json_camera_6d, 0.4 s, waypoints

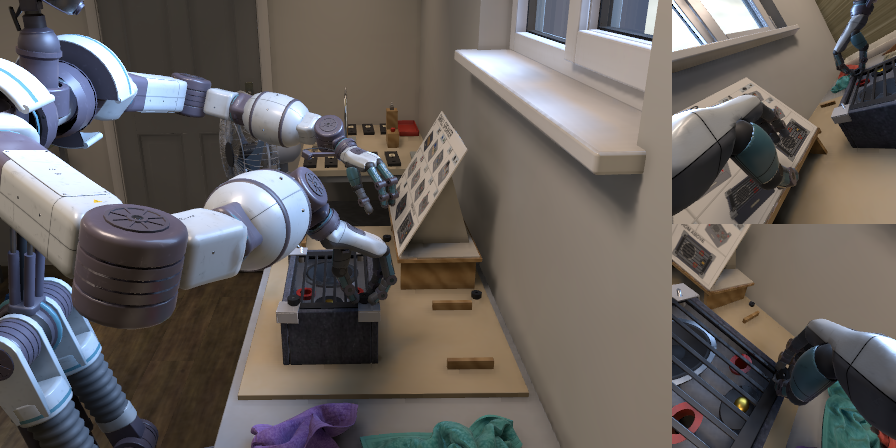R 53 136 1242, 5 92 38, 98 -12 15, 13, tips 21 41 152, 34 75 155, 9 74 153. L 107 -53 1641, 34 94 -1, -56 21 80, 58, tips 22 -18 153, 34 -97 155, 9 -97 155. Base. Camera 1588, -3 -93 -37
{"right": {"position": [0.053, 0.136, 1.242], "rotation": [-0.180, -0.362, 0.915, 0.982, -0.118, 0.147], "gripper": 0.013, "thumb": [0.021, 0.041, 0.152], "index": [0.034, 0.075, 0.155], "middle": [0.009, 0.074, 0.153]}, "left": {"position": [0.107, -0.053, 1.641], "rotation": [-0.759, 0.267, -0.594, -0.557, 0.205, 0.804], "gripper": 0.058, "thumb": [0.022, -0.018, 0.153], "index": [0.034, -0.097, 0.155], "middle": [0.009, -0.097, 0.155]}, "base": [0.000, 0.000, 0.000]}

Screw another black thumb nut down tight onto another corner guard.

{"right": {"position": [0.053, 0.135, 1.245], "rotation": [0.545, -0.318, 0.776, 0.837, 0.144, -0.528], "gripper": 0.000, "thumb": [0.024, 0.053, 0.148], "index": [0.033, 0.068, 0.152], "middle": [0.008, 0.069, 0.151]}, "left": {"position": [0.107, -0.053, 1.642], "rotation": [-0.759, 0.266, -0.594, -0.558, 0.206, 0.804], "gripper": 0.058, "thumb": [0.021, -0.018, 0.153], "index": [0.034, -0.097, 0.155], "middle": [0.009, -0.097, 0.155]}, "base": [0.000, 0.000, 0.000]}
